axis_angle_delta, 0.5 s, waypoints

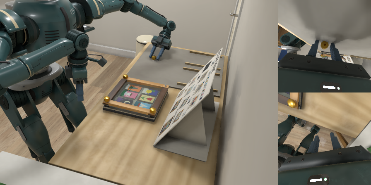R 349 -154 938, 2 0 -100, 75 -66 1, 37. L 265 567 824, 1 -72 -70, 100 1 0, 38. Base. Camera 994 -842 1504, -43 75 -51, 84 53 7

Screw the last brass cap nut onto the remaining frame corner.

right position: 0.0 0.0 0.0
left position: 0.1 -0.5 0.6; rotation: 1.00 0.02 0.00 31.3
base: 0.0 0.0 0.0
